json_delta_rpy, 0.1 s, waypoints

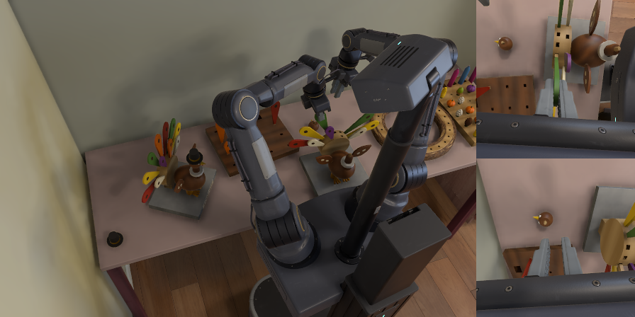R 481 -258 212, 1 14 -99, -100 1 -1, 16. L 365 -112 268, -4 -28 -96, -99 15 0, 6. Base. Camera -413 538 1318, 55 -25 -79, -42 -91 0

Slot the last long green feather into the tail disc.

{"right": {"position": {"x": -0.1, "y": 0.8, "z": 0.3}}, "left": {"position": {"x": -1.0, "y": -2.9, "z": -7.8}, "rotation": {"roll": 0.5, "pitch": -0.1, "yaw": 0.0}, "grip": 0.00}, "base": {"forward": -0.1, "left": 0.0, "turn_left": 0.0}}
